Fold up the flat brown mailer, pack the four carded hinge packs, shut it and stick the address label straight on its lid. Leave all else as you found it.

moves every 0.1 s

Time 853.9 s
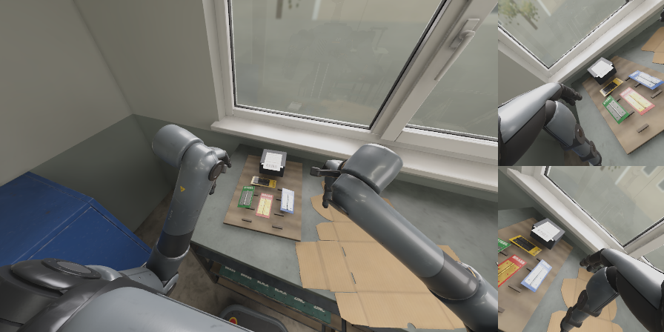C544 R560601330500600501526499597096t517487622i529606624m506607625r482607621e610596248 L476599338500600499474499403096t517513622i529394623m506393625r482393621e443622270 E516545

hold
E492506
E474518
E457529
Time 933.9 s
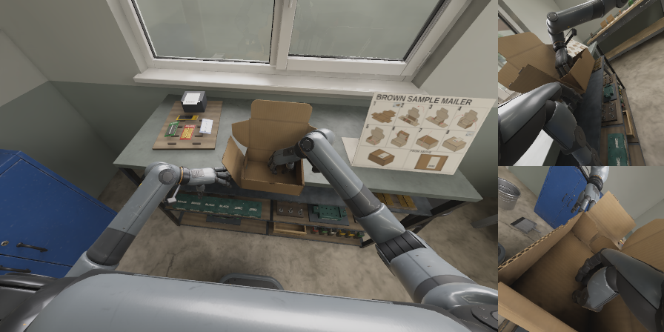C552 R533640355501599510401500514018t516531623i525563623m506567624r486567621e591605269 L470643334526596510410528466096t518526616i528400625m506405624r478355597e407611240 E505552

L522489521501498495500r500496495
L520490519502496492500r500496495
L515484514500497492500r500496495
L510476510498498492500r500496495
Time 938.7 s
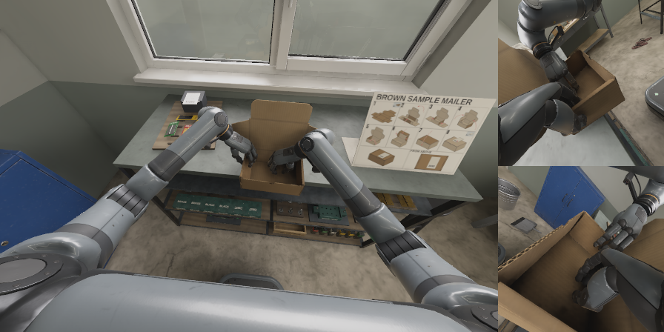C552 R533640354501599510401500514018t516531623i525563623m506567624r486567621e591605269 L494632359501600500401501513015t519450620i527419627m506419626r485420623e423597293 E505552

Lt505474482
hold
hold
hold
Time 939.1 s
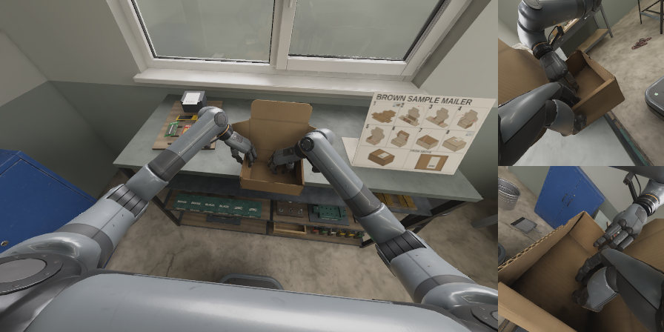C552 R533640354501599510401500514018t516531623i525563623m506567624r486567621e591605269 L494632359501600500401501514014t519450620i527420627m506420626r485421623e423597293 E505552

hold
L501499502499500496500
L501498502499500492500
L501497502498499490500
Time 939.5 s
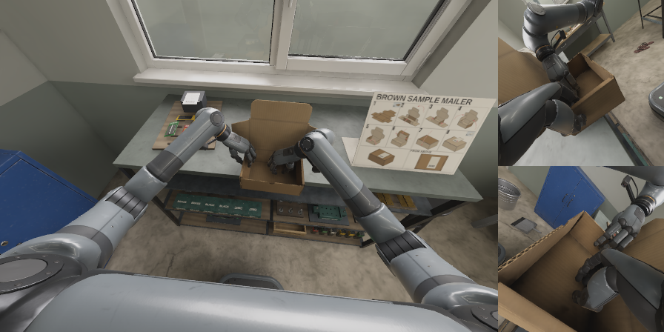C552 R533640354501599510401500514018t516531623i525563623m506567624r486567621e591605269 L493633358507600499401507514012t519449619i526421627m506421626r485422623e422598292 E505552

L501496502498499490500
L502497502499499493500t506476483
Li499509499
Lt507478485i499509499
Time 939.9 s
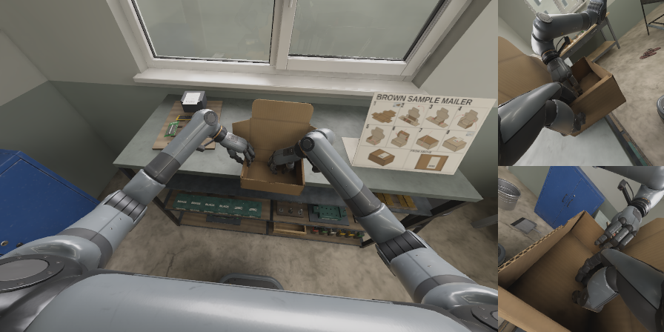C552 R533640354501599510401499514018t516530623i525562623m506567624r486567621e592605269 L493633358516599497402516513007t520447618i526424627m506424625r485424623e422599290 E505552

Li499509499
Lr501509498
Lt505479485i499508498m500504499r501509498
Li499509498m500506499r501510498
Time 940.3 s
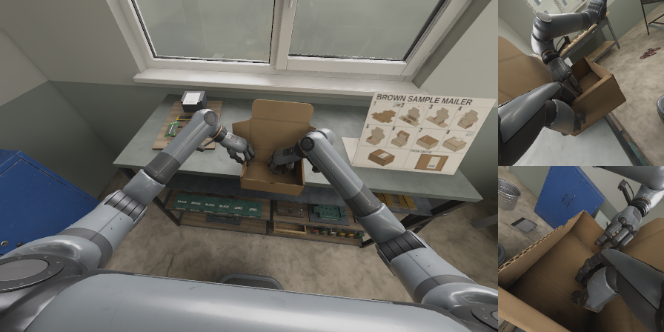C552 R533640354501599510401500514018t516530623i525562623m506567624r486567621e592605269 L493633359516599497402516513004t521446618i526427626m506426625r485427623e422599290 E505552

hold
hold
L504500502500500502500
L504504502501500504500
L505506501501499505500
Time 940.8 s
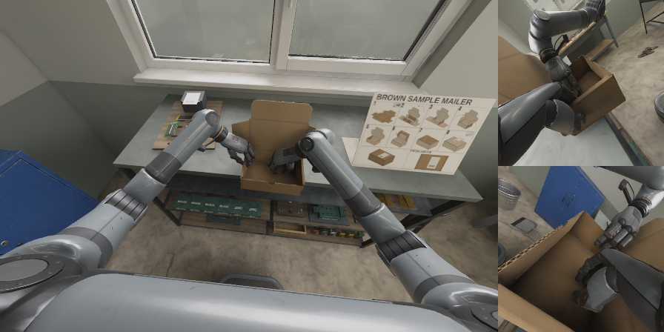C552 R533640354501599510401500514018t516530623i525563623m506567624r486567621e592605269 L493633359514599498402514514003t521447618i526427626m506427625r485427623e422599291 E505552

L505509501501499505500t504479485
L505512501500499506500t503479485
L504516501500499506500
L504519501499499507500
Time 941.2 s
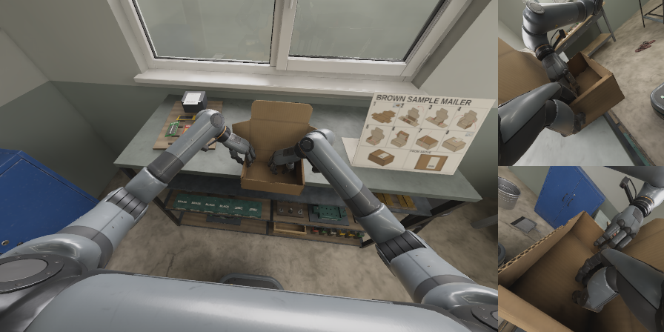C551 R533640355501599511401500514018t516530623i525562623m506567624r486567621e592605270 L494634360507600501401507514003t520446617i526427626m506426625r485427623e423598292 E505552

L504522501499499507500t503479486
L505522501
R504515500 L505521501498499504500
hold
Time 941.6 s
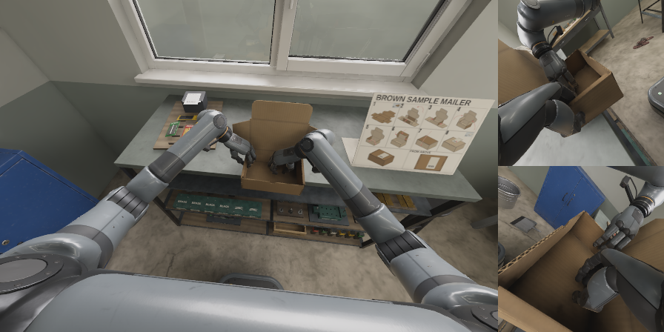C551 R534640355502599511401500514018t516530623i525562623m506567624r486567621e592605270 L494635360504600502401504514003t520445616i526426626m506426625r485426623e424598293 E505552

hold
R504488499 Lt501497499i499510498m500502499r500505498
R505462496t501495501i501507502m500503500r500502500 Lt498506503i499516496m500506498r501507498
R509445497t500492500i501509501m500507500r499507500 Lt499496498i498524493m500510497r501507498
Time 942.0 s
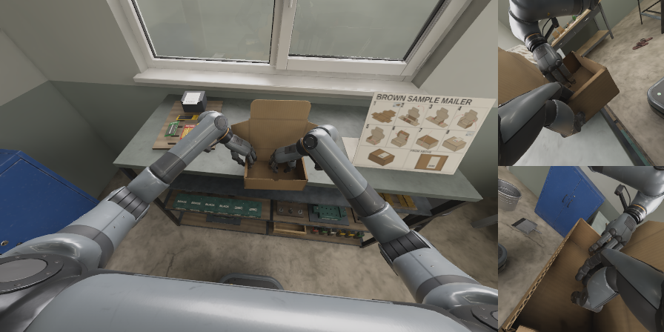C552 R534633353502600510401500514023t517527623i525566624m506567624r486568621e593604269 L494637359503600500401503514005t520448617i526427626m506427624r485430621e423598291 E505552

R513448492499500501500t500489500i501510500m500509500r499509500 Lt500488493i498523493r500503499
R524459486498500500500i501508500m500508500r499508500e513491497 L496505499t502482490i499516496r500504499
R538472483496500500500 L496504499m500503499
R550484482495501501500m500502500 L499497500499499499500i499515496
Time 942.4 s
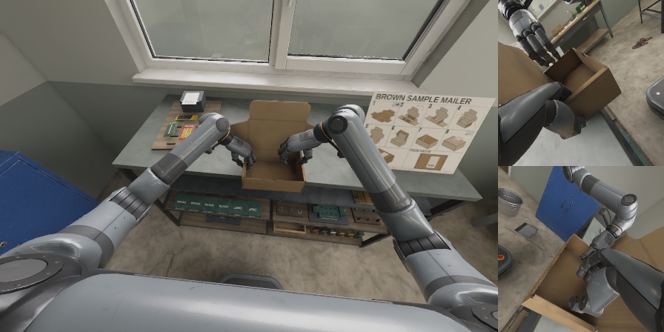C552 R544615347501600507401500514043t517517623i526576625m506577625r485577621e600600268 L494638358502600500401502513004t519452618i525431625m506431623r486433621e423598291 E505552

R558490480496501501500 L503490499499499496500t503482490
R562493478496501500500 L505483498499500494500
R558493478496501500500 L505483498500500494500t503481489
R536495485 L504489499500500496500
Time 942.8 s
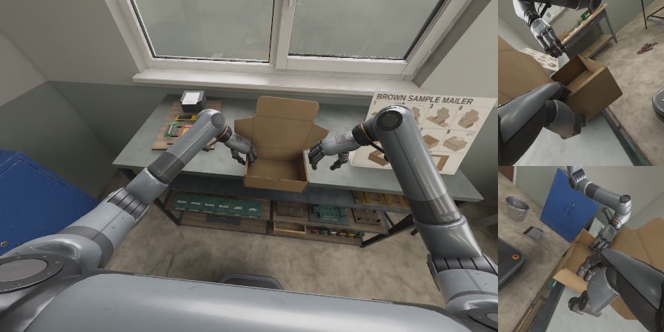C552 R568612338500600502401500516044t517517623i526577625m506577625r485577621e609597257 L496632358510600499401510513003t519451618i525431625m506431623r486433621e422599290 E505552

R514498494498500500500
hold
hold
Lt504481489m500504499
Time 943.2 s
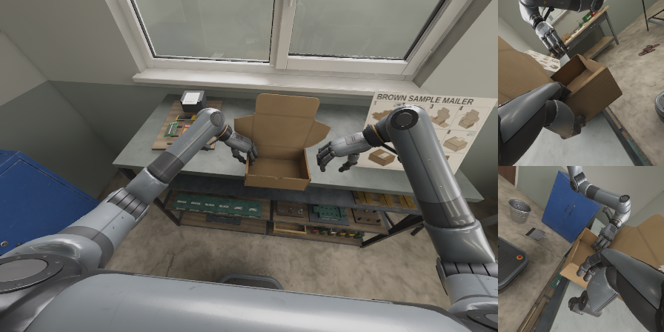C552 R572611337500600501401500516044t517517623i526577625m506577625r485577621e610596255 L496632357511599498401511513003t519451618i525431625m506431623r486433621e423598290 E505552

hold
R501500498 L501500498
R501501498 L500500497
R501501498 Lt504480488i499515496
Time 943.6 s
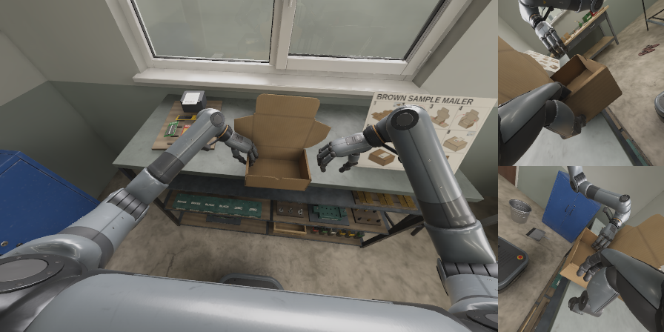C552 R572611337500600501401500516044t517517623i526577625m506577625r485577621e610596255 L496632357511599498401511513003t519451618i525431625m506431624r486433621e422599290 E505552

hold
L500499499
hold
R500500500
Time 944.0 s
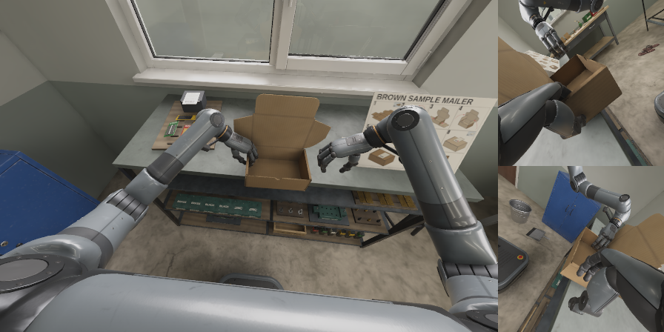C552 R572611336500600501401500516044t517517623i526577625m506577625r485577621e610596254 L496631357511599498401511512003t519451618i526431625m506431624r486433621e422599290 E505552

R500496500e498498501 L500496500e502499499
R500489500e498492501 L500489500t505479487e502492499
R500482500e499483501 L500481500e501483500
R499476499e500478501 L500475499e500478501
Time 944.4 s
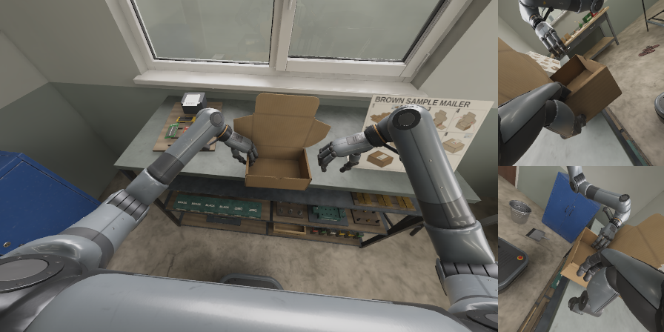C552 R572611336500600501401500516044t517517623i526577625m506577625r485577621e610596255 L496631357511599498401511512003t520451618i526431625m506431624r486433621e423599290 E505552

R499473499e501477501 L500473499e500477501
R500476500e501478501 L500476500e500478500
R500479500e500479500 L500479500e500479500
R500480500e500479500 L500480500e500479500
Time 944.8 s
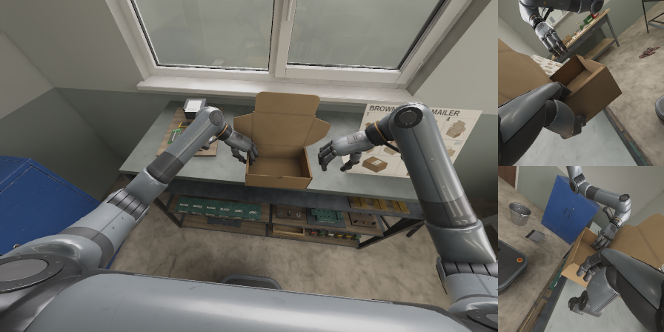C552 R572609336500600501401500516044t517517623i526577625m506577625r485577621e610596255 L496630357511599498401511513003t520451618i526431625m506431624r486433621e423599290 E505552

R500480500e500479500 L500480500e500479500
R500480499e500479500 L500479500e500479500
R500481499e500480499 L500480500t505478486e500480499
R500486500e499481498 L500485500e501481498
